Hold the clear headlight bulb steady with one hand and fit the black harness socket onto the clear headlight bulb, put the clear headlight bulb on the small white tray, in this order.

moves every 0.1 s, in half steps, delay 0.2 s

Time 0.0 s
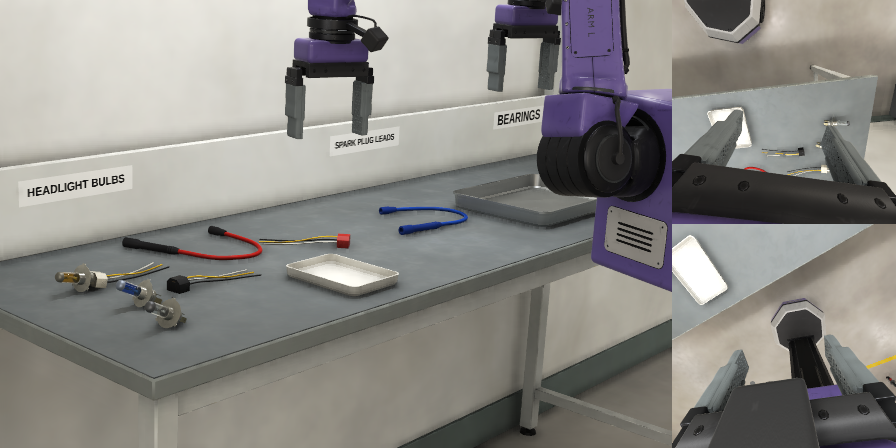C513 R577549706500600500586500551094e660507713 L500560640500600500414500449094e581488628

hold
B500500504
B500500514
B500500528
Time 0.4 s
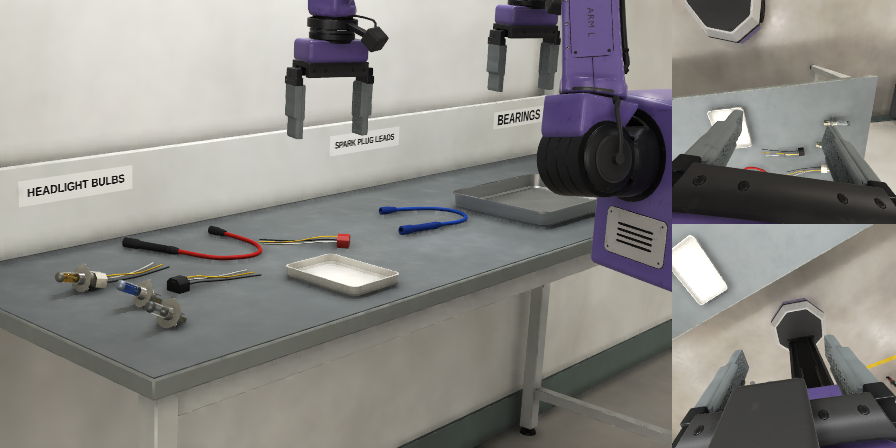C513 R577549706500600500586500551094e660507713 L500560640500600500414500449094e581488628

L499500496 B500500542
R497500495 B500500554
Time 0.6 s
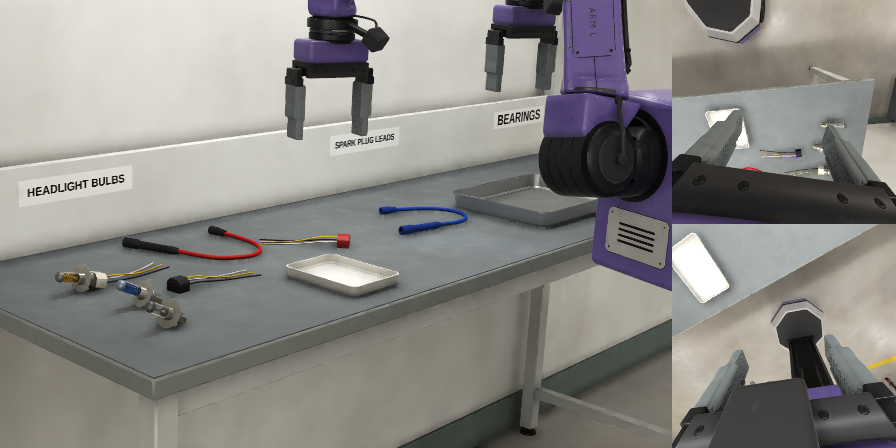C513 R575549704500600500585500553094e658507713 L500560637500600500415500447094e581488627

B500500563
L501500496 B500500569
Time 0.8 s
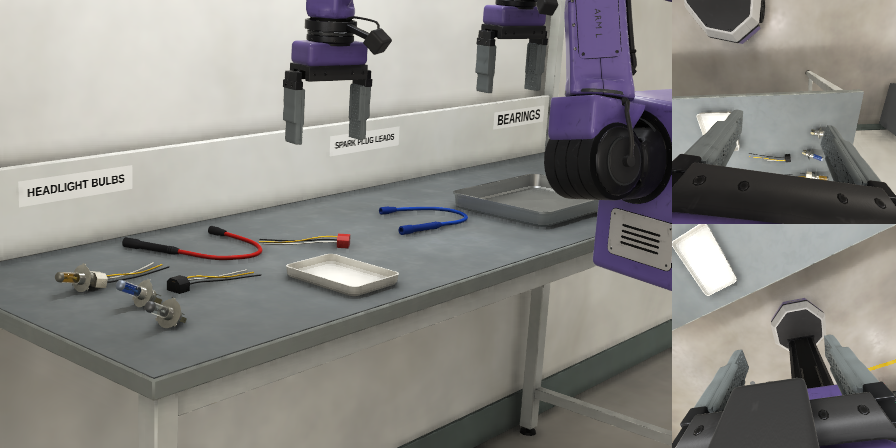C513 R570549699500600500581500559094e653507714 L499560627500600500419500441094e581488623

B500500574
B500500575
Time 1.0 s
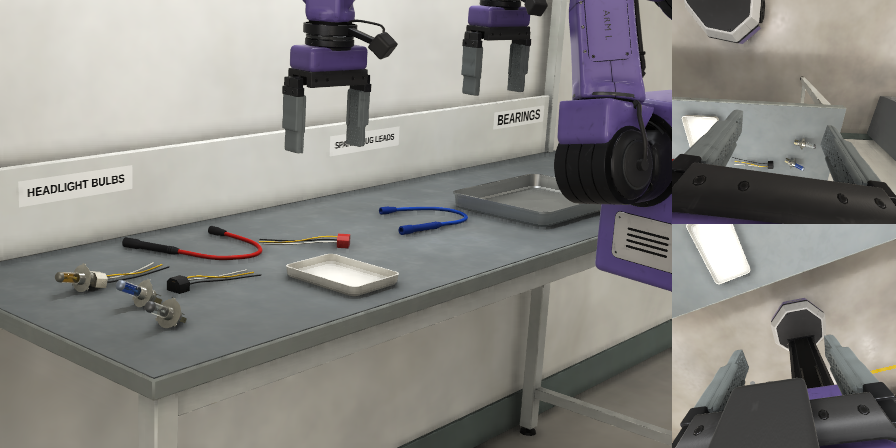C513 R563549691500600500575500566094e645507714 L499560612500600500425500434094e582488617

B500500574
B500500570
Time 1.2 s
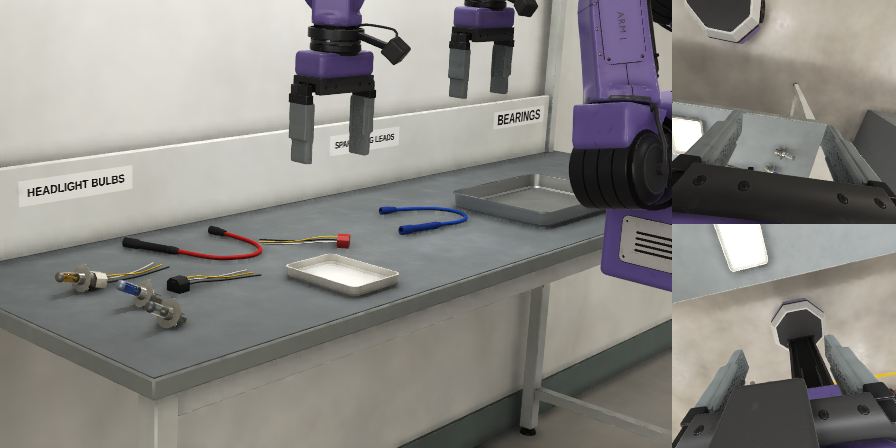C513 R556549681500600500567500574094e635507714 L502560595500600500433500426094e583488610

B500500563
B500500553
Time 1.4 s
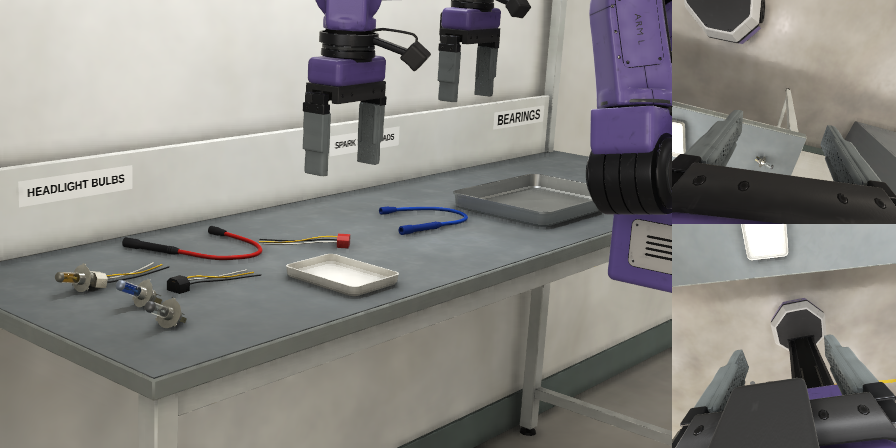C513 R550549671500600500558500581094e625507712 L506560580500600500442500419094e585488603

B500500542
B500500529
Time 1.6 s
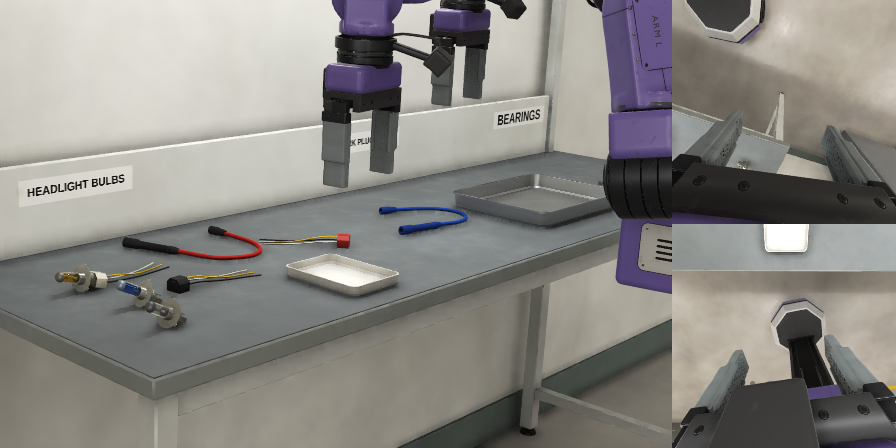C513 R546549662500600500551500586094e617507709 L511560567500600500449500414094e587488597

L499500504 B500500515
R501500504 L499500506 B504500507
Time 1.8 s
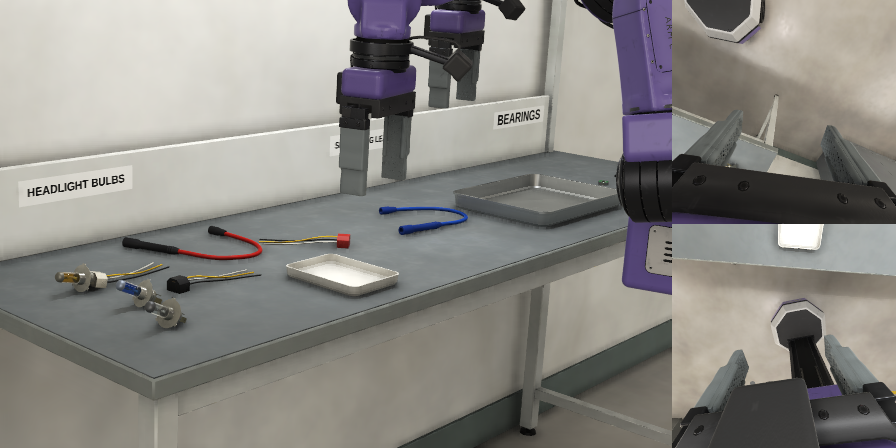C513 R544549656500600500546500589094e611507707 L514560559500600500454500411094e589488593

B514500511
B527500521
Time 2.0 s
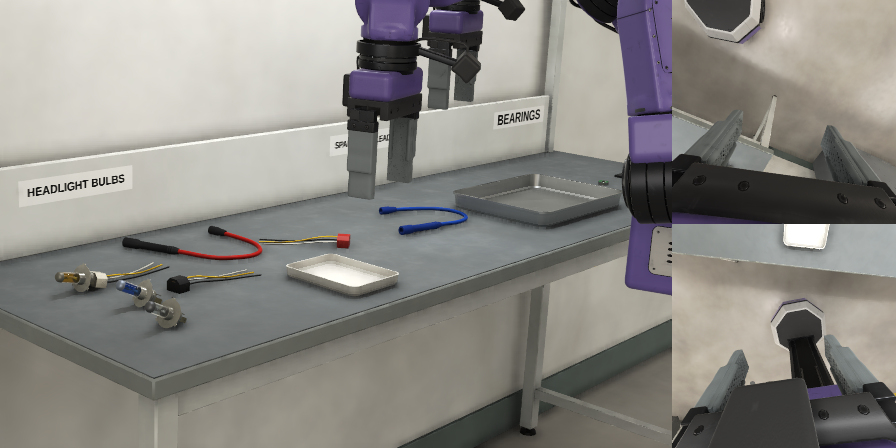C513 R544549655500600500544500590094e609507706 L515560557500600500456500410094e590488592

L492502501 B540501533
R488504500 B551502542
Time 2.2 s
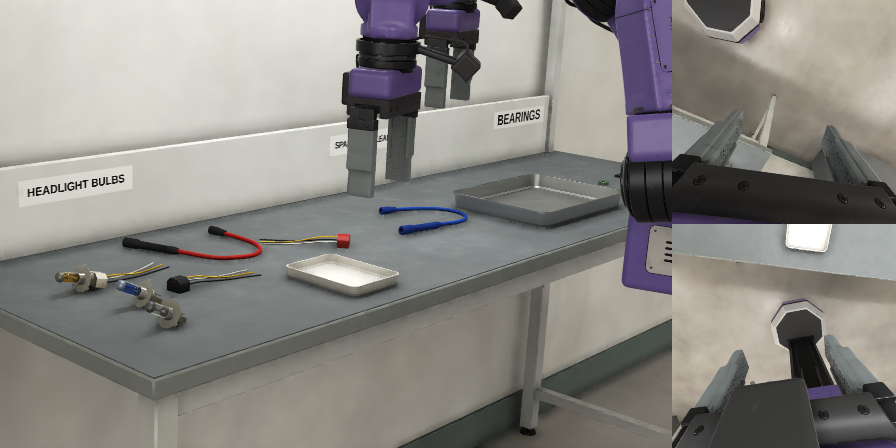C513 R541549654499600500542500591094e606507707 L514560557499600500458500409094e588488593

B558503548
L496502497 B562503550
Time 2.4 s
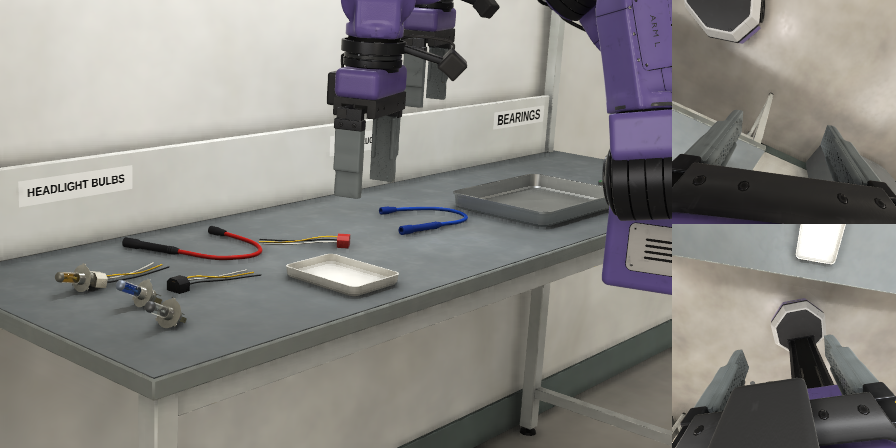C513 R531549653499600500537500593094e595507709 L509560554499600500463500407094e583488593

B562503550
B559503548
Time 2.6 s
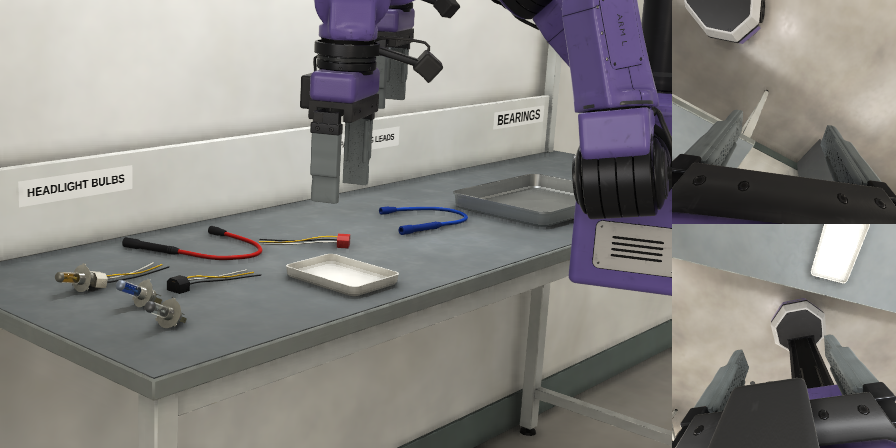C513 R516549649500600500530500595094e578507710 L502560549500600500470500405094e574488594

B553502543
B544501534
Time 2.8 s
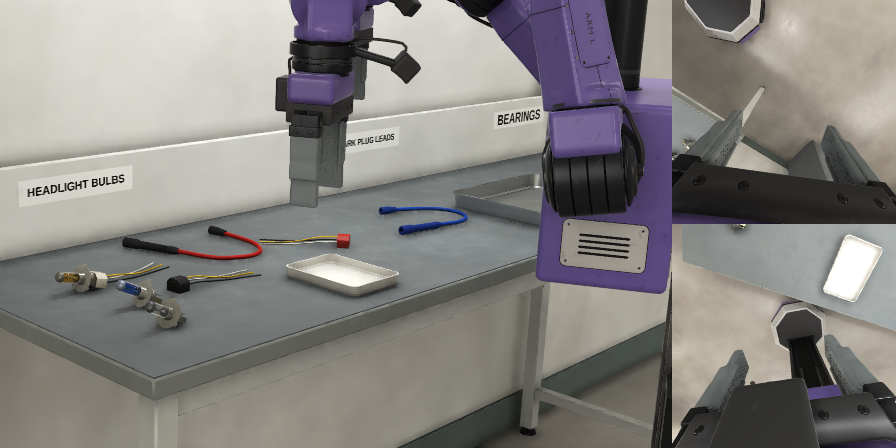C513 R502549645500600500523500597094e559507710 L496560544500600500477500403094e564488594

B532501525
B518501516
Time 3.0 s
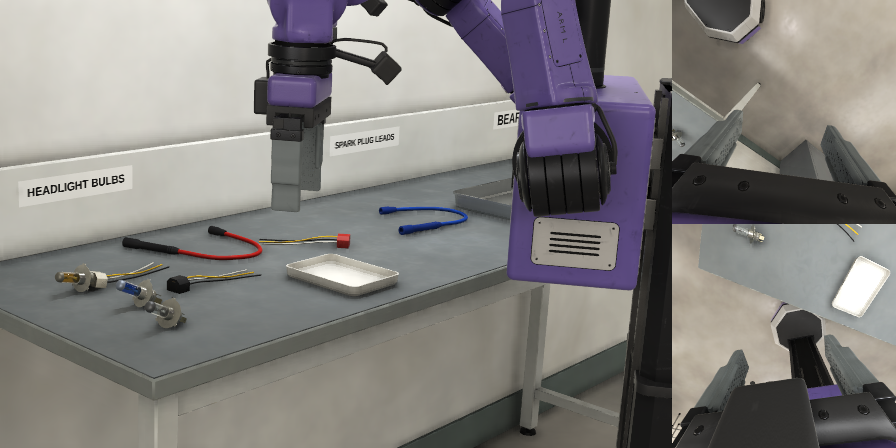C513 R491550641500600500517500599094e543507709 L491560539500600500483500401094e556488593

R510496502 L508496501
hold
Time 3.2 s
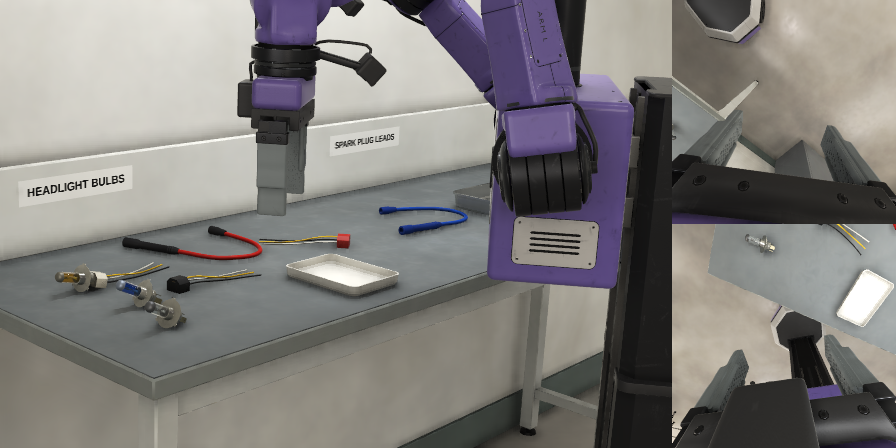C513 R485550638501600500513500599094e533507707 L488561536500600500487500401094e550488593

hold
hold
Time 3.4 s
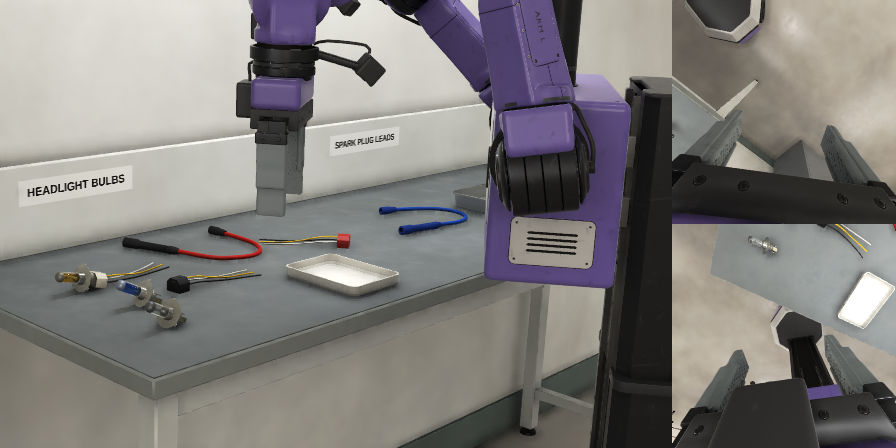C513 R485549637500600500513500599094e530507707 L489560536500600500487500401094e549488593

hold
hold
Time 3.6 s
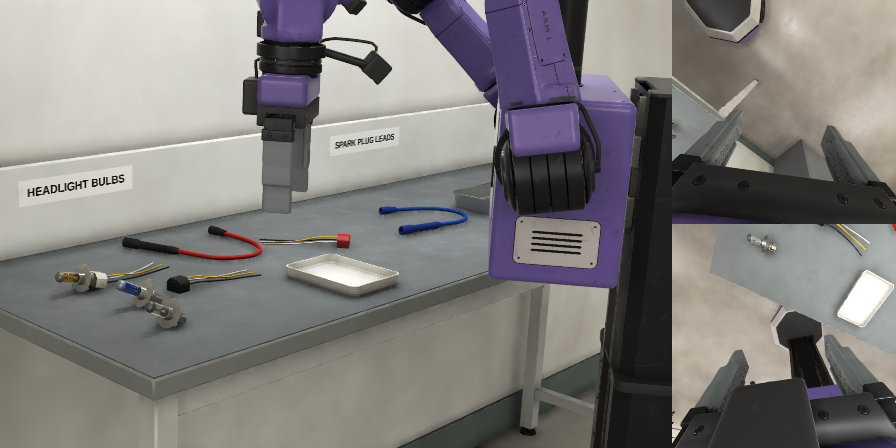C513 R486549638500600500513500599094e531507707 L490560536500600500487500401094e549488593

hold
hold
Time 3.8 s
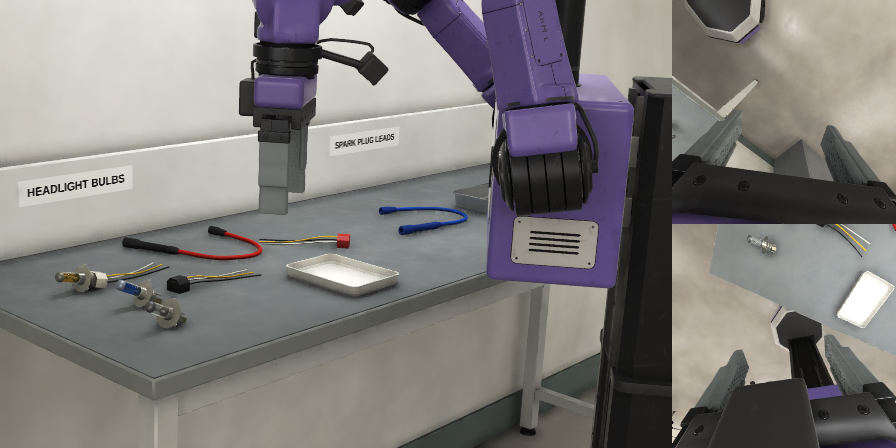C513 R485549638500600500513500599094e531507707 L489560536500600500487500401094e549488593

hold
hold
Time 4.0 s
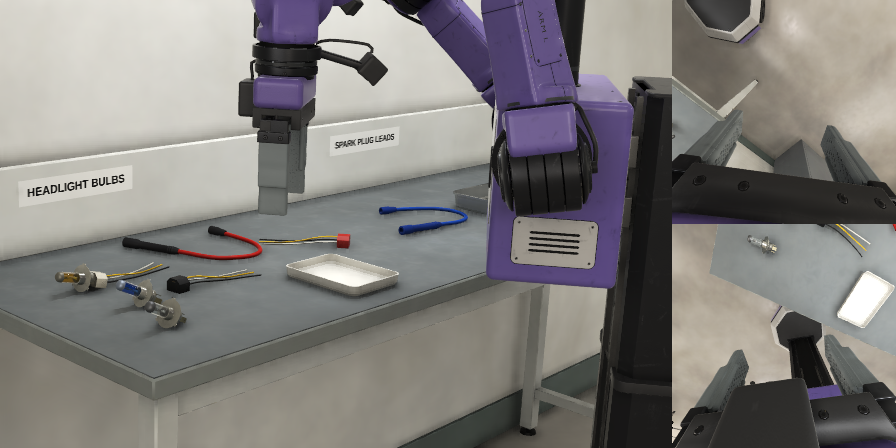C513 R485549638500600500513500599094e531507707 L489560536500600500487500401094e549488593

hold
R495504503500512500460 L497502506500498500460
